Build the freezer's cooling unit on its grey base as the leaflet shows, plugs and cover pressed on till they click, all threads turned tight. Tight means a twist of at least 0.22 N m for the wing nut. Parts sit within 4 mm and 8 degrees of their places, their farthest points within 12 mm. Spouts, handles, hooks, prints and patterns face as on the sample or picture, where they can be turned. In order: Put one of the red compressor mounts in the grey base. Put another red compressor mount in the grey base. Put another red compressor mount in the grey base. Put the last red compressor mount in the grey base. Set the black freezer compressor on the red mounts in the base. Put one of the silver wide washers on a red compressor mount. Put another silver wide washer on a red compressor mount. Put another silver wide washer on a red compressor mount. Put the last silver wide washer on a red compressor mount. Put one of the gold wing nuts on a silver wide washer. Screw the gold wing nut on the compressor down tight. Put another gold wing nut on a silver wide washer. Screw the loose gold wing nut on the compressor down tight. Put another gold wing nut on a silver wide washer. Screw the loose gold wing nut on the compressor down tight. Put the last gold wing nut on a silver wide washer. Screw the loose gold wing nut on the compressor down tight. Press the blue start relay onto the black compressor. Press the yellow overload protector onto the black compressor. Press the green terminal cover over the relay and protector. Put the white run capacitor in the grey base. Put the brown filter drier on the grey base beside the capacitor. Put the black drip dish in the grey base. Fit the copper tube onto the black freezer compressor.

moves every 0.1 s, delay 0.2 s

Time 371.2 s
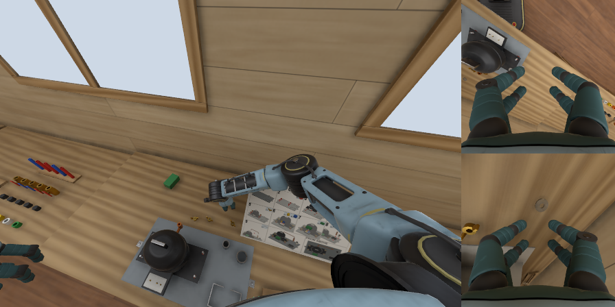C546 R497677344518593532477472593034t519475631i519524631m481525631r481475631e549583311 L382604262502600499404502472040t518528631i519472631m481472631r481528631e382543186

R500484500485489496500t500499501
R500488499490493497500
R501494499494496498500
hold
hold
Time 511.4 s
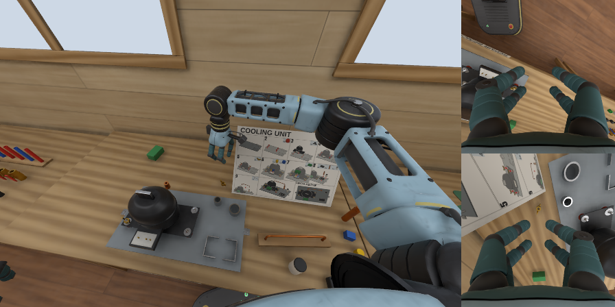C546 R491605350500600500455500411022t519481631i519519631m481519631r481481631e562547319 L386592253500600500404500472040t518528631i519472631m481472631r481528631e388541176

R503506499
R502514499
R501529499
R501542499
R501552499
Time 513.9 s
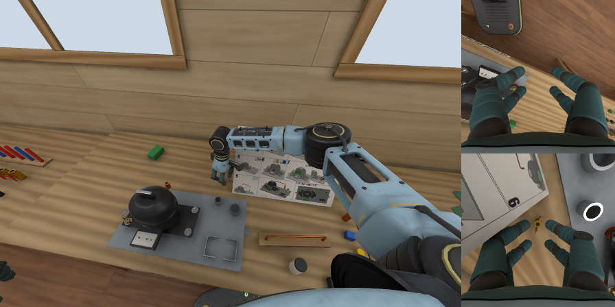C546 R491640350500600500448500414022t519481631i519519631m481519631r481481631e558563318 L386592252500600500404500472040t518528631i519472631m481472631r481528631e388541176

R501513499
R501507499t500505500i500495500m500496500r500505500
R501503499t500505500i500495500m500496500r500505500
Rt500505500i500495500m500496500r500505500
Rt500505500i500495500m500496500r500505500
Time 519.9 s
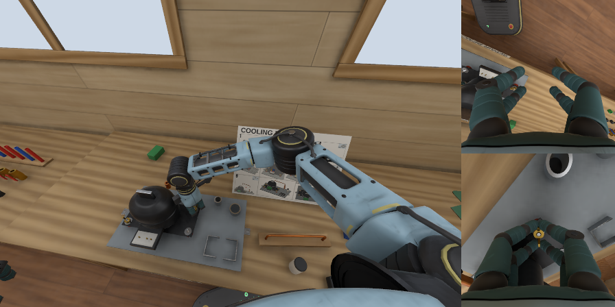C546 R464641317500600500564500423000t519494630i519508631m481509630r481494630e537564316 L386592253500600500404500472040t518528631i519472631m481472631r481528631e388541177

R502502500500539500500
R502502500500543500500e500501500
R502502500500543500500
R502502500500536500500
R502501500500526500500t500511495i500482490m500483491r500516491
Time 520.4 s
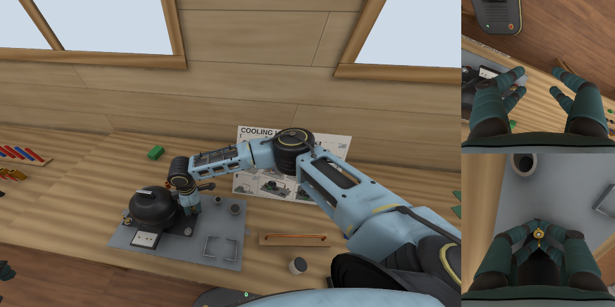C546 R464641316500600500521500402000t519493631i519507631m481509630r481494630e538565316 L387592253500600500404500472040t518528631i519472631m481472631r481528631e388541177

R502501500500515500500t500504498i500494497m500494497r500506497
Rt500499500i500501500m500501500r500499500
R501500500t500497500i500503500m500503500r500497500
R501498500t500499500i500501500m500500499r500499500
R501492500t500498500i500502500m500501500r500497500
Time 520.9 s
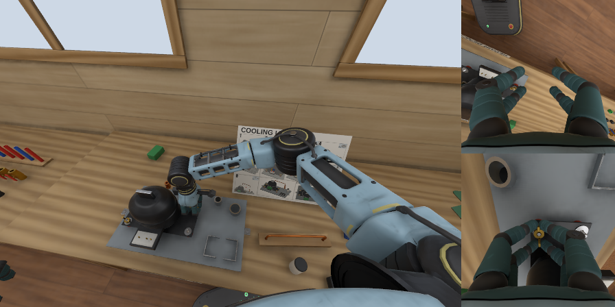C546 R464641316500600500491500400001t519492631i519509631m481511631r481493630e538565316 L387592253500600500404500472040t518528631i519472631m481472631r481528631e388541176

R502485500499502502500t500490500i500509500m500509500r500490500
R502483502497506508500t500479501i500522500m500524500r500478501
R502485503494512514500i500519500m500522500r500479501
R502491505492515520500t500487500m500512500
R503495506492517522500m500502500
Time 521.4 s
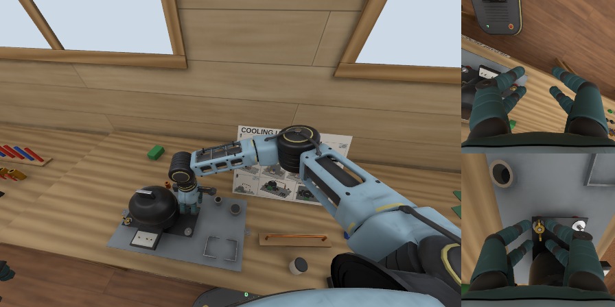C546 R464637317495600498487497401029t519477631i519523632m481525631r481480631e541564317 L387592253500600500404500472040t518528631i519472631m481472631r481528631e388541176

R503498506493516524500
R502500505494516524500
R502502505496515524500e540513494
R502505505498513522500e536513492
R502510504499510518500
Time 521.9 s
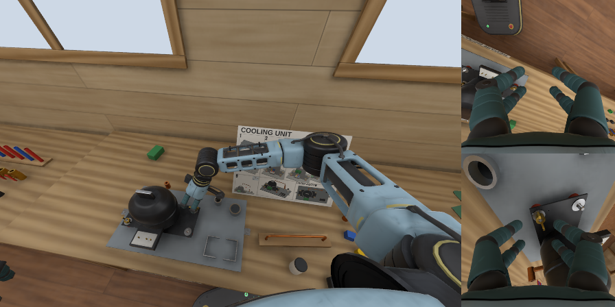C546 R464635319459591493467478408046t519469631i519531631m481531631r481469631e561570317 L386592253500600500404500472040t518528631i519472631m481472631r481528631e388541176

R502516502500507514500
R502517501500504508500
R501515500
R501510499
R501505499
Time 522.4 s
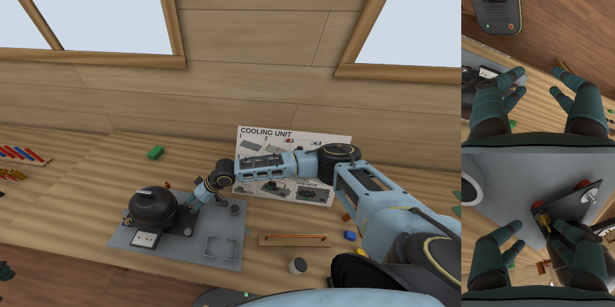C546 R463640321442582497462471412047t519469631i519531631m481531631r481469631e569575314 L386592253500600500404500472040t518528631i519472631m481472631r481528631e388541176

hold
hold
R498498499
R495498499
R489498504
R487499511
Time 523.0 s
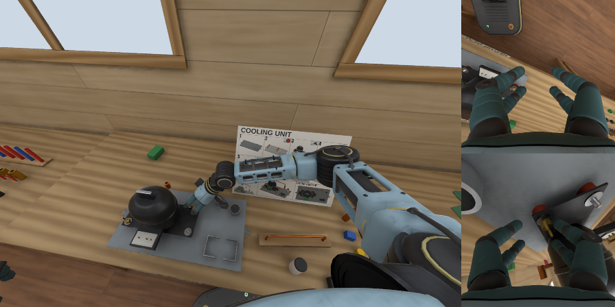C546 R463642321442581497462470412047t519469631i519531631m481531631r481469631e568576314 L386592253500600500404500472040t518528631i519472631m481472631r481528631e388541176

R491499519
R498499521
R508499521
R515499517i500497500
R521500511i500495499
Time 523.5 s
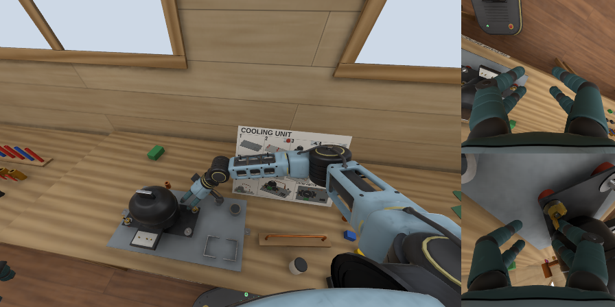C546 R460642327442582497462470412050t519469631i519535631m481531631r481469631e564576314 L386592253500600500404500472040t518528631i519472631m481472631r481528631e388541176

R525500503i500494499
R524501493i500493499
R521501485500500500500i500493499
R513501479
R504500476i500498500
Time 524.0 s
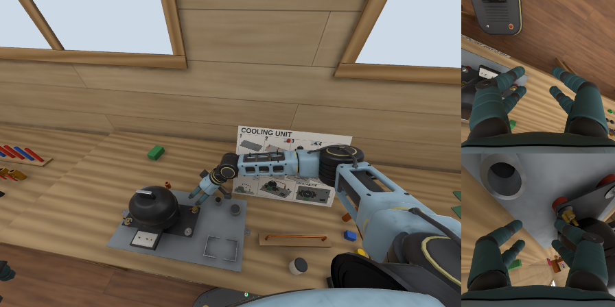C546 R468642328442581498462471412045t519469631i519529631m481531631r481469631e572576313 L387592253500600500404500472040t518528631i519472631m481472631r481528631e388541176

R494500477
R486500480i500504501e489501503
R480500487i500506502
R477500496i500508502
R478500505i500510502
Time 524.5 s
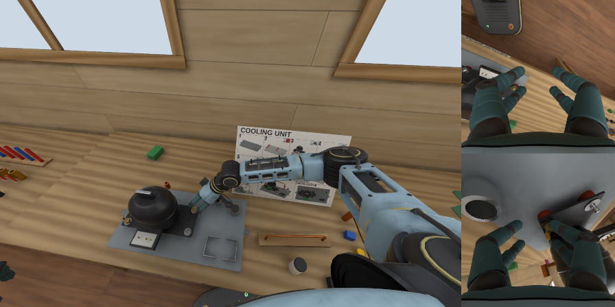C546 R467642321442581498462470412039t519469631i519524630m481531631r481469631e572576312 L386592253500600500404500472040t518528631i519472631m481472631r481528631e388541176

R481500514i500509501
R489499519i500506501
R497499522i500503500
R507499521
R515499518i500497500
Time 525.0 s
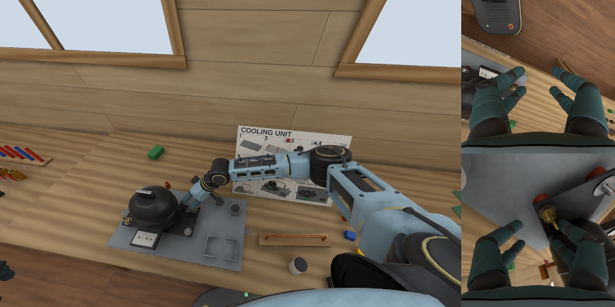C546 R459642324442582497462470412052t519469631i519537632m481531631r481469631e565577314 L386592253500600500404500472040t518528631i519472631m481472631r481528631e388541176

R521500511i500495500
R525500504i500493499
R524500494i500491499
R522501486i500490499
R515501479i500491499
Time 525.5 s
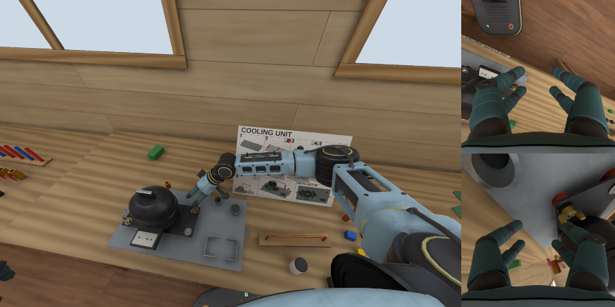C546 R465642330442581498462470413053t519469631i519538632m481531631r481469631e569576314 L387592253500600500404500472040t518528631i519472631m481472631r481528631e388541176

R506501476
R495500476
R487500480i500503500e489501502
R481500487i500506501
R477500495i500507501
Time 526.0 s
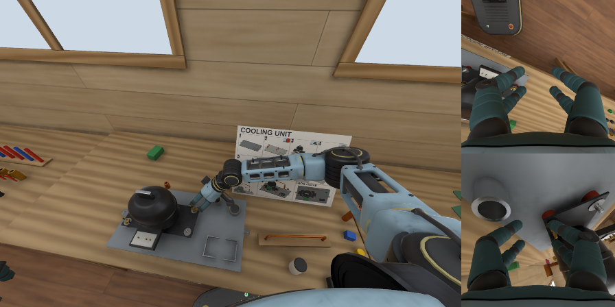C546 R468642322442581498462470412039t519469631i519524630m481531631r481469631e573576312 L386591252500600500404500472040t518528631i519472631m481472631r481528631e388541176

R478500504i500509502
R480499512i500509502
R488499519i500507501
R496499522
R506500522
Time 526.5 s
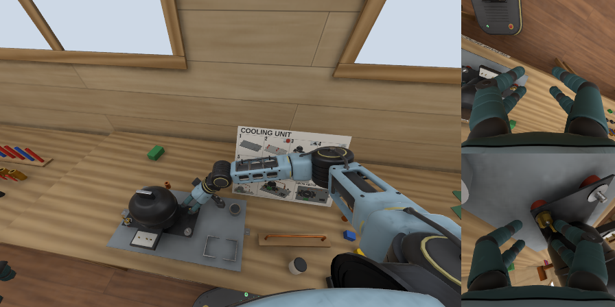C546 R460643322442582497462470412048t519469631i519533631m481531631r481469631e566577314 L386592253500600500404500472040t518528631i519472631m481472631r481528631e388541176

R514499519i500497500
R520500512i500495500
R524500504i500493500
R524500495i500491500
R522501488i500490499
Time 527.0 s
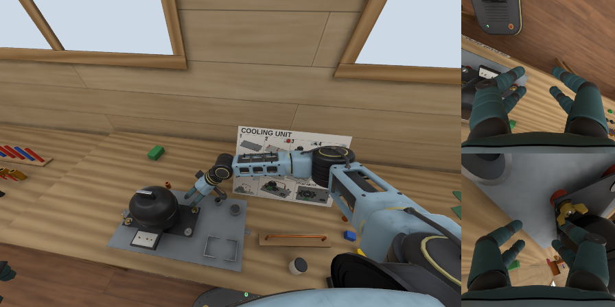C546 R463642330442581498462470412054t519469631i519538632m481531631r481469631e566577314 L387592253500600500404500472040t518528631i519472631m481472631r481528631e388541176

R516501480i500491499
R508501476i500495499
R497500476
R488500479i500502500e491500503
R481500486i500505501e483502504
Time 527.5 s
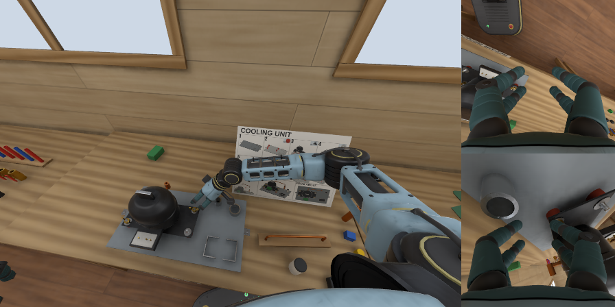C546 R469643323442581498462470412039t519469631i519524630m481531631r481469631e573577312 L386592252500600500404500472040t518528631i519472631m481472631r481528631e388541176

R477499494i500507501e479502505
R478499503i500509502
R480499512i500510502
R487500518i500507501
R494500522
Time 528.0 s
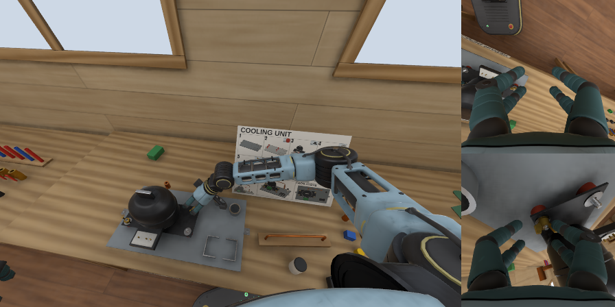C546 R461642321442582497462470412044t519469631i519529631m481531631r481469631e568577313 L386592253500600500404500472040t518528631i519472631m481472631r481528631e388541176

R505499522
R513499519i500497500
R520499513i500495500
R524500505i500493500
R525500496i500492499
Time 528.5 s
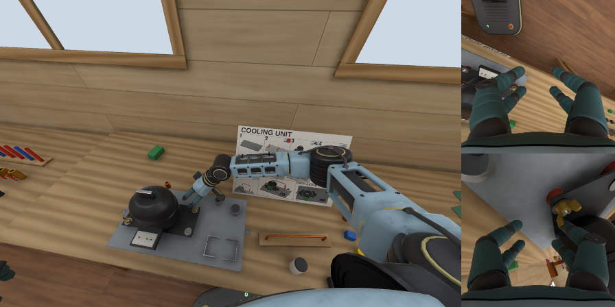C546 R461642329442581498462470412053t519469631i519538632m481531631r481469631e565577314 L387592253500600500404500472040t518528631i519472631m481472631r481528631e388541176

R523501488i500491499
R516501481i500492499
R508501477
R498500476
R489500479i500503501
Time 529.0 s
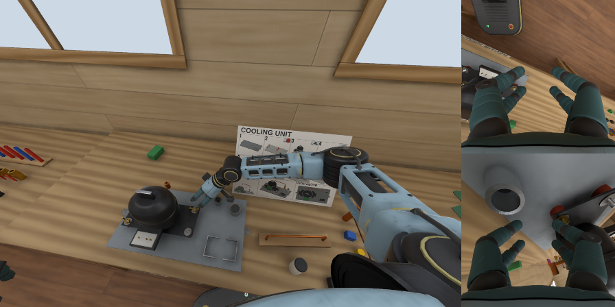C546 R469642325442581498462470412041t519469631i519526630m481531631r481469631e573576312 L386592252500600500404500472040t518528631i519472631m481472631r481528631e388541176

R481500486i500505501e483501504
R477500494i500507501
R481499501i500508501
R487499506i500509501
Ri500506501
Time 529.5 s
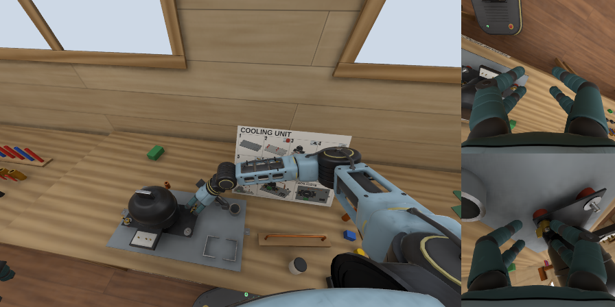C546 R463643320442582497462470412044t519469631i519528630m481531631r481469631e568577313 L386592253500600500404500472040t518528631i519472631m481472631r481528631e387541176

Ri500506501
hold
Ri500502501
hold
R499498501t500506500i500501500m500494500r500506500
R499493501t500504499i500495499m500495499r500506499
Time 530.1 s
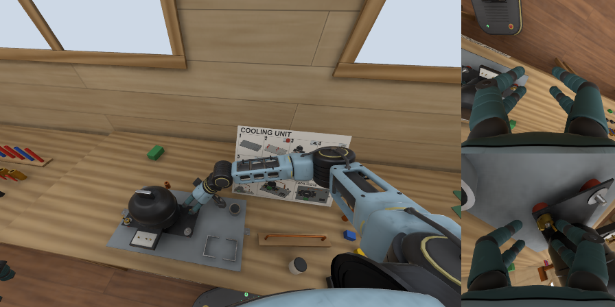C546 R461643321442582497463470412050t519469631i519534631m481531631r481469631e566577314 L386592253500600500404500472040t518528631i519472631m481472631r481528631e387541176

R499486501501499499500t500515496i500475494m500477494r500524493
R500482499502491494500t500526489i500456481m500461481r500539480
R501482497504483489500t500532483i500447468m500454469r500546468
R502487497506476484500t500521489i500456473m500470479r500530479
R502492494508472483500t500515494i500474484m500472481r500527482
